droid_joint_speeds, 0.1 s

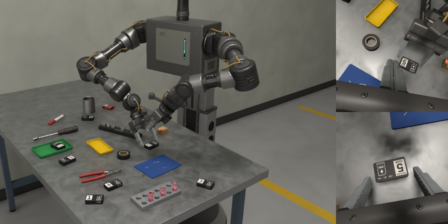R joints 67 15 -107 106 -35 -26 -102, 393 62 20, 6 57 -82, 100 -10 0, 83. L joints 83 46 -105 120 -37 -6 -107, 458 127 141, 11 -61 -79, -99 -14 -3, 0. Torso joints 844. Base. Camera 1613 1121 824, -73 -57 -37, -61 79 1

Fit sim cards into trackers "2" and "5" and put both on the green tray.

[0.00, 0.00, 0.00, -0.01, 0.00, 0.01, -0.01, 0.61, 0.00, 0.00, 0.00, 0.00, 0.00, 0.00, 0.00, 1.00, 0.000, 0.000, 0.000, 0.00]
